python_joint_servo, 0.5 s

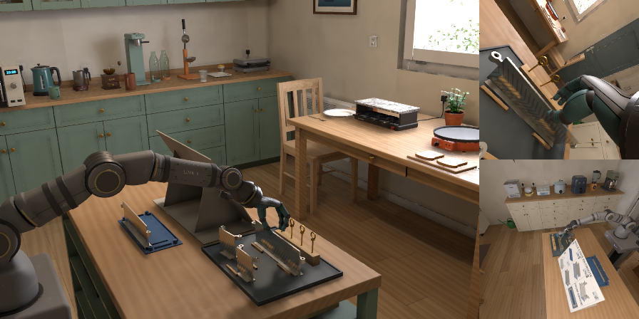R joints 8 60 7 49 -20 26 5, 737 -66 98, 14 -17 -98, 99 0 14, 22, tips 13 23 105, 18 58 105, 3 57 105. Torso joints 578. Base. Camera 66 -1125 716, 45 84 -31, 87 -48 -4
arm.servo_j([0.138, 1.055, 0.117, 0.855, -0.357, 0.452, 0.093])
arm.gripper.move(0.022)
arm.move_thumb(0.013, 0.023, 0.105)
arm.move_index(0.018, 0.058, 0.105)
arm.move_middle(0.003, 0.057, 0.105)
torso.move(0.578)
base.move(0.000, 0.000, 0.000)

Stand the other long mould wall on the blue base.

arm.servo_j([0.117, 1.113, 0.078, 0.861, -0.365, 0.388, 0.136])
arm.gripper.move(0.005)
arm.move_thumb(0.013, 0.032, 0.105)
arm.move_index(0.018, 0.049, 0.105)
arm.move_middle(0.003, 0.048, 0.105)
